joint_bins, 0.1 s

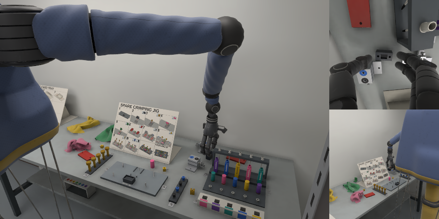R joints 91 50 -134 78 -47 8 -45, 777 -564 859, 1 0 -100, -97 22 -1, 63, tips 0 -44 176, 15 42 178, -15 42 178. Torso joints 916. Base. Camera -276 -783 1543, 83 40 -38, 42 -91 -3

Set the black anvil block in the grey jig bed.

123 129 135 125 125 126 126 107 128 128 128 128 128 128 128 128 128 127 128 128 128
